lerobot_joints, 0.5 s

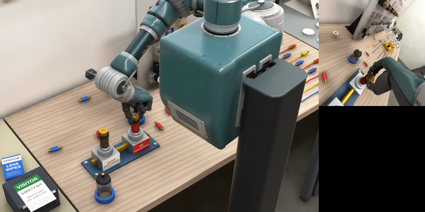R joints 81 17 -121 105 -111 98 -2, 408 -75 139, 0 0 -100, 14 -99 0, 17, tips 13 30 124, 24 61 125, 6 63 126, -10 40 63, -21 39 57. Torso joints 858. Base. Camera -480 708 1136, 55 -55 -63, -71 -71 1
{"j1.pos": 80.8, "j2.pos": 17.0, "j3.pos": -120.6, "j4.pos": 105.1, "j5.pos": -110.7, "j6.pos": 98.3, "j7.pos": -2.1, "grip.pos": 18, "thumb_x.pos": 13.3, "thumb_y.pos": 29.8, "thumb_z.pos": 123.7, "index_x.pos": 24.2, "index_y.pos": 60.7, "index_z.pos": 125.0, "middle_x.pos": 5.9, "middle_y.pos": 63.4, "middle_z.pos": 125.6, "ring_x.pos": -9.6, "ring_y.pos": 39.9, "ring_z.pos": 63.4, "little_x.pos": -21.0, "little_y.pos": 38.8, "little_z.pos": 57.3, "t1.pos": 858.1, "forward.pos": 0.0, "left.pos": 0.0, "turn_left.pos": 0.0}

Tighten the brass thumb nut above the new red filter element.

{"j1.pos": 72.8, "j2.pos": 21.8, "j3.pos": -105.3, "j4.pos": 87.1, "j5.pos": -85.6, "j6.pos": 99.5, "j7.pos": 32.9, "grip.pos": 2, "thumb_x.pos": 19.7, "thumb_y.pos": 57.3, "thumb_z.pos": 113.6, "index_x.pos": 21.6, "index_y.pos": 46.8, "index_z.pos": 120.0, "middle_x.pos": 5.4, "middle_y.pos": 47.2, "middle_z.pos": 118.4, "ring_x.pos": -9.5, "ring_y.pos": 39.9, "ring_z.pos": 57.9, "little_x.pos": -20.6, "little_y.pos": 39.6, "little_z.pos": 53.0, "t1.pos": 858.2, "forward.pos": 0.0, "left.pos": -0.2, "turn_left.pos": 0.0}
